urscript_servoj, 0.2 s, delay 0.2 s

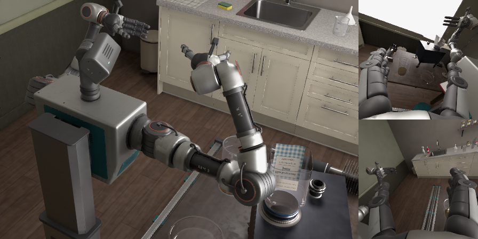R joints 84 101 -9 128 -61 64 -53, 290 -305 793, 88 44 -15, 41 -89 -21, 126, tips 0 -75 145, 23 74 147, 0 74 147, -23 74 147. L joints 60 21 -7 101 -74 88 -98, 484 110 681, 1 -99 -16, -97 -5 24, 126, tips 0 76 145, 23 -74 147, 0 -74 147, -23 -74 147. Torso joints 785. Base. Camera -929 -873 1487, 71 38 -59, 50 -86 5
servoj([1.4688, 1.7698, -0.1640, 2.2395, -1.0670, 1.1246, -0.9270]) # right
rq_move(0) # right
set_thumb([0.000, -0.075, 0.145]) # right
set_index([0.023, 0.074, 0.147]) # right
set_middle([0.000, 0.074, 0.147]) # right
set_ring([-0.023, 0.074, 0.147]) # right
servoj([1.0455, 0.3717, -0.1241, 1.7563, -1.2937, 1.5350, -1.7132]) # left
rq_move(0) # left
set_thumb([0.000, 0.076, 0.145]) # left
set_index([0.023, -0.074, 0.147]) # left
set_middle([0.000, -0.074, 0.147]) # left
set_ring([-0.023, -0.074, 0.147]) # left
set_torso([0.785])
set_base([0.000, 0.000, 0.0000])

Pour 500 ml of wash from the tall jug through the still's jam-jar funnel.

servoj([1.4744, 1.7699, -0.1682, 2.2394, -1.0662, 1.1259, -0.9275]) # right
servoj([1.0457, 0.3715, -0.1245, 1.7575, -1.2941, 1.5347, -1.7120]) # left
set_base([-0.006, 0.000, -0.1335])
